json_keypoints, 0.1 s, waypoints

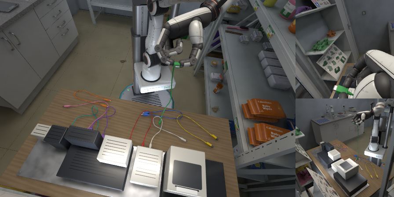R 571 -95 505, 74 -28 -61, -36 -93 -1, 2, tips 25 50 155, 26 82 156, 9 64 88, -14 61 80, -31 59 72. Base. Camera 866 -269 810, -54 18 -82, 23 97 5
{"arm": {"points": [481.6, -61.3, 577.5, 574.8, -84.6, 504.7, 566.8, -105.1, 504.4], "thumb": [25.0, 49.6, 154.8], "index": [25.7, 81.5, 156.3], "middle": [9.2, 64.3, 88.5], "ring": [-14.1, 61.0, 79.6], "little": [-31.1, 59.1, 72.2]}, "base": [0.0, 0.0, 0.000]}

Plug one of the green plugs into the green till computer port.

{"arm": {"points": [506.0, -17.5, 556.2, 599.1, -39.0, 482.9, 592.4, -57.9, 482.7], "thumb": [28.4, 77.1, 139.6], "index": [30.7, 56.4, 141.2], "middle": [9.2, 64.3, 88.4], "ring": [-14.8, 60.6, 79.5], "little": [-30.4, 58.7, 72.7]}, "base": [0.0, -0.2, 0.000]}
